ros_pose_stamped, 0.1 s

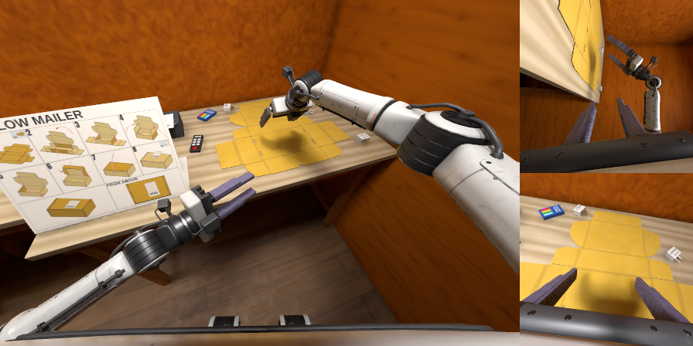R 774 -83 895, 61 20 -77, 31 -95 0, 128. L 434 23 910, 67 -74 -9, 20 6 98, 46. Base. Head -1 49. Camera 148 -1 1282, 66 -1 -75, -1 -100 0
right_pose: {position: {x: 0.7744, y: -0.0834, z: 0.8950}, orientation: {x: -0.928, y: -0.149, z: -0.338, w: 0.052}}
right_gripper: {position: 0.1280}
left_pose: {position: {x: 0.4343, y: 0.0235, z: 0.9104}, orientation: {x: 0.659, y: 0.331, z: 0.183, w: 0.650}}
left_gripper: {position: 0.0463}
base: {forward: 0.0000, left: 0.0000, turn_left: 0.000}
head: {pan: -0.014, tilt: 0.847}

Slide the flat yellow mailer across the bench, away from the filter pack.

right_pose: {position: {x: 0.7784, y: -0.0835, z: 0.8840}, orientation: {x: -0.928, y: -0.149, z: -0.338, w: 0.052}}
left_pose: {position: {x: 0.4282, y: 0.0225, z: 0.9014}, orientation: {x: 0.659, y: 0.331, z: 0.183, w: 0.650}}
base: {forward: 0.0001, left: 0.0000, turn_left: 0.000}
